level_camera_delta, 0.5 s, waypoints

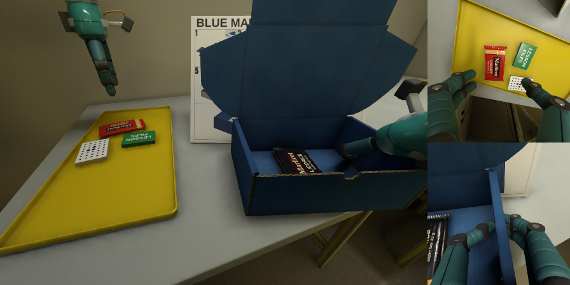R 288 198 260, 8 76 65, 100 -6 -6, 4, tips 0 -13 144, 12 8 145, -12 8 146. L -247 95 400, 0 100 0, 50 0 -87, 78, tips 0 48 145, 12 -47 146, -12 -47 146. Base. Head 7 33. Camera 1046, 0 55 84, 100 0 0

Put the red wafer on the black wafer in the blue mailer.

R500500500500500500496t500516493i500484491m500483491 L478582501500502500499t500499500i500500500m500501500 B500500500
